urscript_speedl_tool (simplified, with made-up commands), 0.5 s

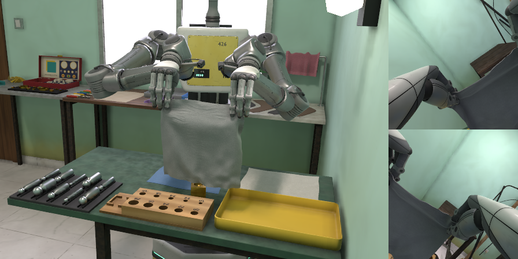R -78 227 1027, -10 90 -42, -19 -43 -88, 0, tips 17 43 135, 26 55 136, 6 51 135, -11 51 132. L 116 229 968, -9 90 -42, 19 43 88, 0, tips 17 -44 135, 25 -54 136, 6 -52 135, -11 -51 132. Base. Camera 1303, 1 28 96, 100 -2 0

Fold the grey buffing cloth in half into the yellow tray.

right: speedl(in_tool([0.150, 0.051, 0.031, -0.08, 0.00, 0.00]), a=5)
right: rq_move(255)
right: set_thumb([0.000, 0.000, 0.000])
right: set_index([0.000, 0.000, 0.000])
right: set_middle([0.000, 0.000, 0.000])
right: set_ring([0.000, 0.000, 0.000])
left: speedl(in_tool([-0.152, -0.053, 0.033, 0.08, 0.00, 0.01]), a=5)
left: rq_move(255)
left: set_thumb([0.000, 0.000, 0.000])
left: set_index([0.000, 0.000, 0.000])
left: set_middle([0.000, 0.000, 0.000])
left: set_ring([0.000, 0.000, 0.000])
set_base([0.000, 0.000, 0.000])
